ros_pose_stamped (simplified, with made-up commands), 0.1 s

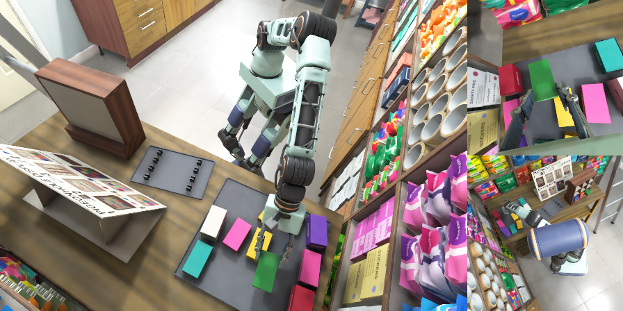R 458 631 948, 34 36 -87, 61 -79 -9, 52. Base. Camera 669 684 1656, -35 -46 -82, -85 52 7
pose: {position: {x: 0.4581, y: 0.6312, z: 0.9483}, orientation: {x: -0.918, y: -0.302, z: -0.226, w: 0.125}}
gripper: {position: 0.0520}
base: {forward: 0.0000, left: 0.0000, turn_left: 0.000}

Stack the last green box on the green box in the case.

pose: {position: {x: 0.4468, y: 0.5774, z: 0.9623}, orientation: {x: -0.920, y: -0.320, z: -0.177, w: 0.142}}
gripper: {position: 0.0501}
base: {forward: 0.0000, left: -0.0001, turn_left: 0.000}
